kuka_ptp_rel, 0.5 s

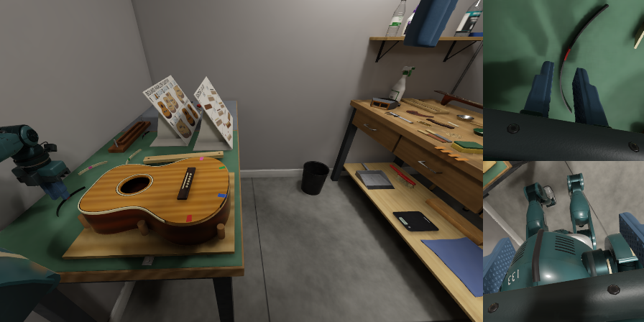R joints 161 25 -105 88 -27 109 -114, 272 -94 467, 0 0 -100, 0 -100 0, 110. L joints 71 79 -75 42 91 -85 164, 351 726 31, 0 0 -100, 36 -93 0, 22. Torso joints 373. Base. Camera 114 27 460, 79 26 -56, 31 -95 0

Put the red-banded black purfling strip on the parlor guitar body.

L: PTP_REL {A1 -1.12, A2 -0.62, A3 -0.04, A4 -1.26, A5 0.70, A6 1.01, A7 -0.25}
